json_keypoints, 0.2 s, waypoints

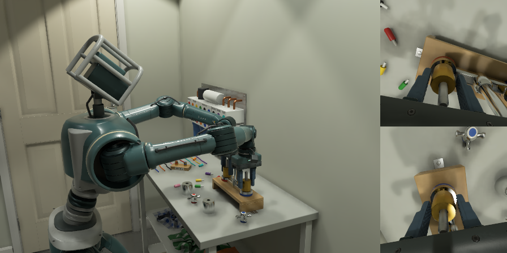R 559 -93 896, 0 -1 -100, -100 -4 0, 44. L 558 66 896, 0 0 -100, 10 -99 0, 44. Base. Camera -88 -1172 1444, 35 91 -24, 93 -37 -3
{"right": {"points": [559.0, -92.7, 1016.1, 591.1, -92.1, 896.1, 527.0, -94.8, 896.1]}, "left": {"points": [558.8, 66.8, 1016.2, 561.7, 34.4, 896.4, 555.2, 98.3, 896.1]}, "base": [0.0, 0.0, 0.000]}

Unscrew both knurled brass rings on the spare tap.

{"right": {"points": [559.3, -92.7, 1016.1, 590.1, -101.8, 896.1, 528.1, -85.1, 896.1]}, "left": {"points": [559.0, 66.7, 1015.2, 552.0, 34.9, 895.4, 565.0, 97.8, 895.1]}, "base": [-0.1, 0.2, 0.000]}
